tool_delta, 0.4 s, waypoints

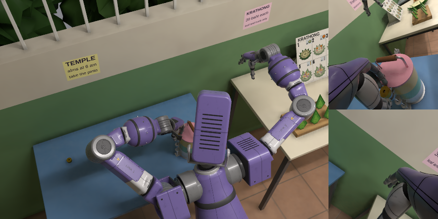R 397 1207 1205, 0 100 0, -40 0 92, 96, tips 15 -12 123, 21 106 124, 4 106 125, -13 107 122. L 33 1316 879, 0 100 -1, -50 -1 -87, 32, tips 15 -23 124, 24 -70 125, 6 -70 125, -10 -40 66. Base. Camera 1502, -2 79 62, 100 2 0

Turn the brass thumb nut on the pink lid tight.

R500500500t500500500i500500500r500500500 L500499500501500407501t499500500i500500500m500501500r500500500 B500500500
